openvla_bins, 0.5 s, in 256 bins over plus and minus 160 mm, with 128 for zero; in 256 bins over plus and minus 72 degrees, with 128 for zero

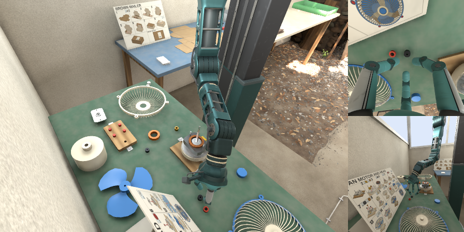R 114 263 670, -6 75 66, 18 -64 74, 34, tips 0 -26 153, 21 12 152, -22 12 153. Base. Camera 1479, 5 -72 -69

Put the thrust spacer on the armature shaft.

127 128 128 128 128 128 59 128 128 128 128 128 128 128 128 128 136 128 133
